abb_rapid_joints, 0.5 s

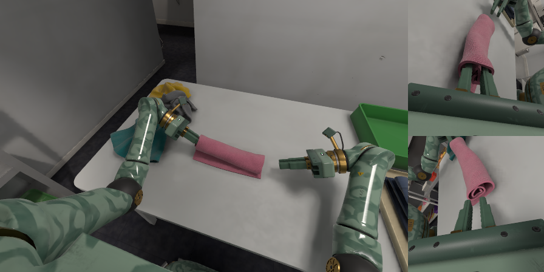R joints 38 3 12 81 129 -151 -165, 515 -140 57, -10 90 -43, 84 -15 -52, 15. L joints 38 4 12 80 128 -150 -167, 519 146 56, -9 -89 -44, -85 -16 51, 15. Torso joints 235. Base. Head 18 50. Camera 185 23 514, 61 20 -77, 31 -95 0
T_ROB_R: MoveAbsJ [38.2,3.0,12.1,80.6,129.0,-151.1,-164.9], vmax, fine, tool0;
T_ROB_R: g_MoveTo 15.3;
T_ROB_L: MoveAbsJ [38.5,4.0,11.8,80.0,128.0,-149.8,-166.8], vmax, fine, tool0;
T_ROB_L: g_MoveTo 15.3;
Set_torso [235.1];
Set_base [0.0,0.0,0.0];
Set_head [18.0,50.0];

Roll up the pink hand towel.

T_ROB_R: MoveAbsJ [38.6,5.5,11.2,80.3,131.5,-150.8,-164.3], vmax, fine, tool0;
T_ROB_L: MoveAbsJ [39.0,6.3,11.0,79.6,130.5,-149.5,-166.3], vmax, fine, tool0;
T_ROB_L: g_MoveTo 14.9;
Set_head [17.9,50.0];
